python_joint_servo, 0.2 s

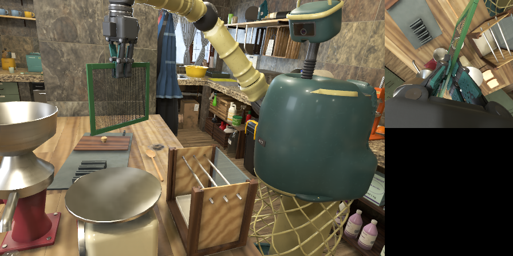R joints 138 6 58 69 -38 -89 7, 770 101 464, 1 -1 -100, -66 75 -1, 5. Torso joints 651. Base. Camera 744 831 557, -25 -91 -34, -97 24 8
arm.servo_j([2.406, 0.102, 1.011, 1.206, -0.665, -1.560, 0.129])
arm.gripper.move(0.005)
torso.move(0.651)
base.move(0.000, 0.000, 0.000)

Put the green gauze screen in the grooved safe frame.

arm.servo_j([2.413, 0.100, 1.062, 1.254, -0.675, -1.555, 0.041])
arm.gripper.move(0.000)
torso.move(0.650)
